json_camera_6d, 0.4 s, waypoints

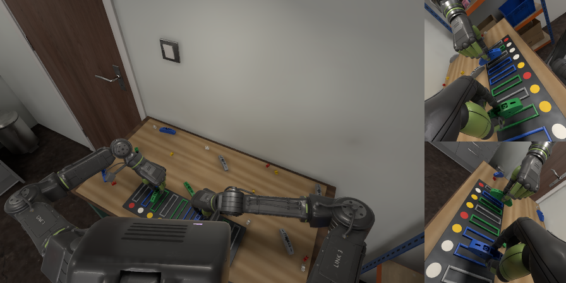R -40 260 830, -3 64 77, -81 -47 35, 4, tips 16 33 124, 16 59 125, 7 45 63, -10 42 56, -22 41 51. L -211 190 889, 5 69 73, -94 -22 28, 3, tips 15 -34 124, 16 -60 125, 7 -45 63, -10 -42 56, -22 -41 51. Base. Camera 883, -1 -67 -74
{"right": {"position": [-0.040, 0.260, 0.830], "rotation": [-0.584, 0.611, -0.534, -0.811, -0.467, 0.353], "gripper": 0.004, "thumb": [0.016, 0.033, 0.124], "index": [0.016, 0.059, 0.125], "middle": [0.007, 0.045, 0.063], "ring": [-0.010, 0.042, 0.056], "little": [-0.022, 0.041, 0.051]}, "left": {"position": [-0.211, 0.190, 0.889], "rotation": [-0.351, 0.693, -0.630, -0.935, -0.223, 0.276], "gripper": 0.003, "thumb": [0.015, -0.034, 0.124], "index": [0.016, -0.060, 0.125], "middle": [0.007, -0.045, 0.063], "ring": [-0.010, -0.042, 0.056], "little": [-0.022, -0.041, 0.051]}, "base": [0.000, 0.000, 0.000]}

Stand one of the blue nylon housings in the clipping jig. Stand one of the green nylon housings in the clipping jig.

{"right": {"position": [-0.052, 0.279, 0.846], "rotation": [-0.498, 0.647, -0.577, -0.866, -0.405, 0.293], "gripper": 0.000, "thumb": [0.018, 0.049, 0.119], "index": [0.019, 0.043, 0.119], "middle": [0.007, 0.045, 0.063], "ring": [-0.011, 0.042, 0.056], "little": [-0.021, 0.041, 0.052]}, "left": {"position": [-0.216, 0.214, 0.902], "rotation": [-0.430, 0.663, -0.613, -0.902, -0.282, 0.328], "gripper": 0.000, "thumb": [0.018, -0.051, 0.118], "index": [0.019, -0.044, 0.119], "middle": [0.007, -0.045, 0.062], "ring": [-0.011, -0.043, 0.056], "little": [-0.021, -0.041, 0.052]}, "base": [0.000, 0.000, 0.000]}
